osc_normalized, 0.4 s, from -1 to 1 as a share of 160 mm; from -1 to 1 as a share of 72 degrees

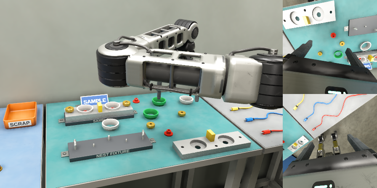R 388 -110 279, 0 0 -100, 0 -100 0, 110. L 347 354 142, 0 0 -100, 0 100 0, 110. Base. Camera -422 438 491, 91 4 -41, 6 -100 4

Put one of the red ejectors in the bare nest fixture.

[0.000, 0.000, 0.000, 0.000, 0.000, 0.000, -1.00, -0.012, 0.050, -0.169, -0.006, -0.002, -0.001, -0.27, 0.000, 0.000, 0.000]
